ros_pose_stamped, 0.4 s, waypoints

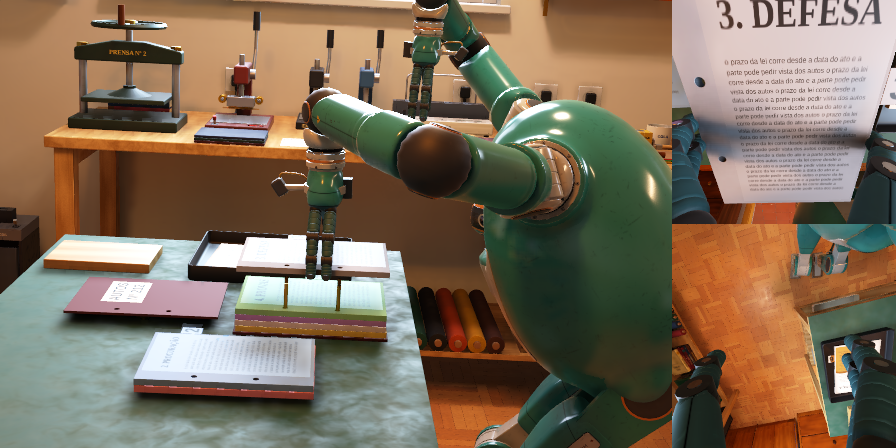R 309 -226 280, 0 0 -100, 0 100 0, 126, tips 0 -75 146, 12 74 147, -12 74 147. L 384 302 101, -3 0 -100, 13 -99 0, 126, tips 0 91 135, 12 -89 136, -12 -87 138. Base. Camera 79 1731 538, 19 -95 -25, -98 -21 5
right_pose: {position: {x: 0.3085, y: -0.2262, z: 0.2804}, orientation: {x: -0.001, y: 1.000, z: 0.001, w: 0.001}}
right_gripper: {position: 0.1261}
right_thumb: {thumb_x: 0.0000, thumb_y: -0.0749, thumb_z: 0.1456}
right_index: {index_x: 0.0115, index_y: 0.0736, index_z: 0.1467}
right_middle: {middle_x: -0.0115, middle_y: 0.0736, middle_z: 0.1467}
left_pose: {position: {x: 0.3844, y: 0.3016, z: 0.1006}, orientation: {x: 0.998, y: 0.064, z: -0.016, w: 0.001}}
left_gripper: {position: 0.1261}
left_thumb: {thumb_x: 0.0000, thumb_y: 0.0913, thumb_z: 0.1349}
left_index: {index_x: 0.0115, index_y: -0.0890, index_z: 0.1365}
left_middle: {middle_x: -0.0115, middle_y: -0.0871, middle_z: 0.1378}
base: {forward: 0.0000, left: 0.0000, turn_left: 0.000}

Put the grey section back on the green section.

right_pose: {position: {x: 0.3086, y: -0.2260, z: 0.2804}, orientation: {x: -0.001, y: 1.000, z: 0.001, w: 0.001}}
left_pose: {position: {x: 0.3846, y: 0.3024, z: 0.0870}, orientation: {x: 0.998, y: 0.064, z: -0.013, w: 0.001}}
left_thumb: {thumb_x: 0.0000, thumb_y: 0.0673, thumb_z: 0.1459}
left_index: {index_x: 0.0115, index_y: -0.0720, index_z: 0.1444}
left_middle: {middle_x: -0.0115, middle_y: -0.0651, middle_z: 0.1468}
base: {forward: 0.0000, left: 0.0001, turn_left: 0.000}
